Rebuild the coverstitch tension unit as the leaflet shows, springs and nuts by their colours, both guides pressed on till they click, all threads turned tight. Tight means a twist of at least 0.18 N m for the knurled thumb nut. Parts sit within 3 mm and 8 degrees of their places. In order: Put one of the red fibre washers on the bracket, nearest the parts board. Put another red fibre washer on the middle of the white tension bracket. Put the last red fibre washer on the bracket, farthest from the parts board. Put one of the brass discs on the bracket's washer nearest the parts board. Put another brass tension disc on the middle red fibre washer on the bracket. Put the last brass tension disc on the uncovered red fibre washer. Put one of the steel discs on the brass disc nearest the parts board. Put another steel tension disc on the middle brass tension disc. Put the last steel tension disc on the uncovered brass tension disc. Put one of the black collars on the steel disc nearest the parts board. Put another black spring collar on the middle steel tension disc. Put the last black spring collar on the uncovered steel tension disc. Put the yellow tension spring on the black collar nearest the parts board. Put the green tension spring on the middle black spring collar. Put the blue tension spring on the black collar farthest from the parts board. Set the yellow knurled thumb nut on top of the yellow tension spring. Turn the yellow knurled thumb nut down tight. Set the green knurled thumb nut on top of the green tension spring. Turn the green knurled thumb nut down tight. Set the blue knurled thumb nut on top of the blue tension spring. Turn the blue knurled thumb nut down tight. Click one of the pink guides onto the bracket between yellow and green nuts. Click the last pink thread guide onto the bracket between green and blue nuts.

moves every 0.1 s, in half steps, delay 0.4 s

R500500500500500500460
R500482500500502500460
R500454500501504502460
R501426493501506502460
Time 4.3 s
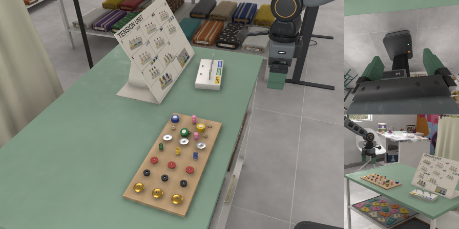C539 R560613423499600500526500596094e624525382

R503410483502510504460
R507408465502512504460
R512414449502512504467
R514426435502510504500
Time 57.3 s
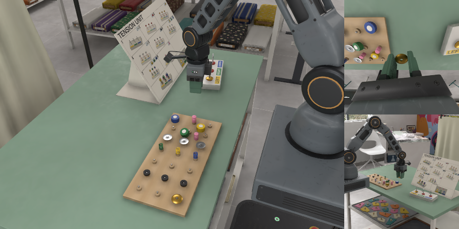C539 R512651471498600500519501598028e550537429

R535504605
R534504604
R533506602
R532510600
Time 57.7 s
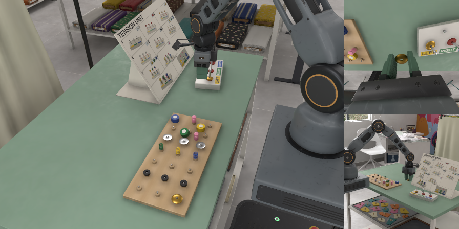C539 R519651493498600500519501598028e553543439

R531514592
R522518565
R513518538502500499500
R504512516
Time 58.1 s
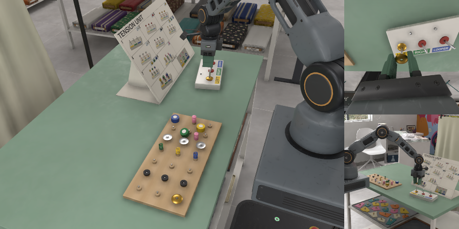C539 R526652514498600500519500598028e556552450

hold
hold
hold
R500500500
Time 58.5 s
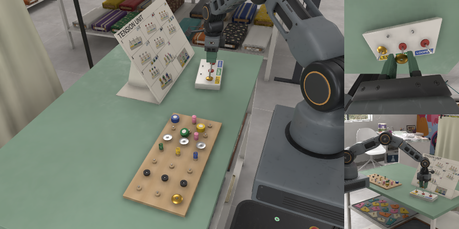C539 R530656527499600500519500598028e558563458

hold
R500504500
R500506500497500499500
R500508500
R500508500
R500510500
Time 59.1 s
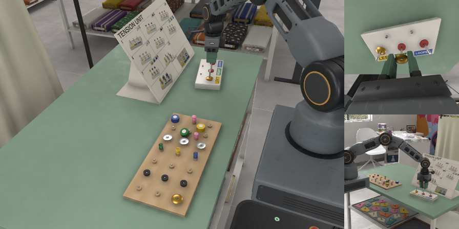C539 R530656527499600501519500598028e558563458

R500510500
hold
hold
hold
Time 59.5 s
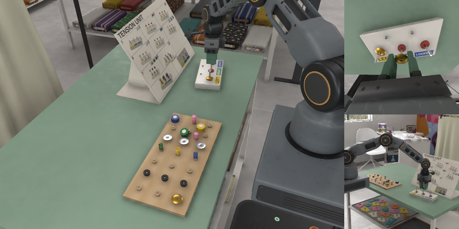C539 R530658527499600499519501598028e558565459

R500512500
R500528500
R500538500
R500538500
R500532500
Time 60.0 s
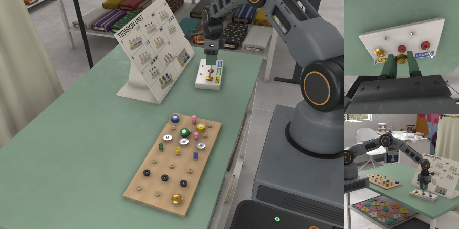C539 R530659527499600499519501598028e558566459

R500522500502500499510
R500510500
R499504498500500500500
hold
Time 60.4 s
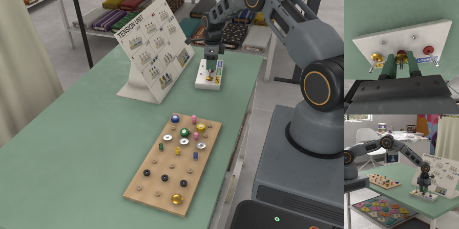C539 R530665527499600499519501598028e557570461

R500494500
R500468500
R499438498
R496422484
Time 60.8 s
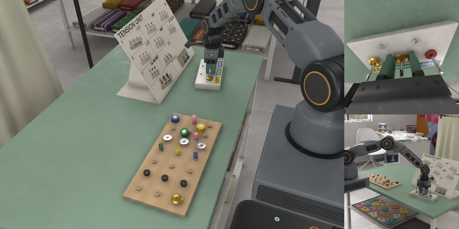C539 R530668527499600500519500598039e557571462

R491426464
R484450432
R477474409
R474490395
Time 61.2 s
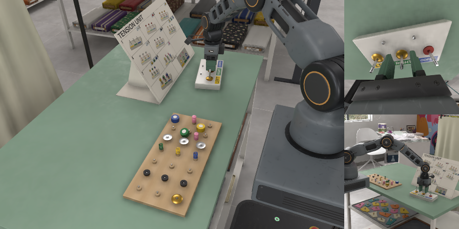C539 R530662527499600500519500598038e558567460

R474494395
R476496394
R476496394
R474496395
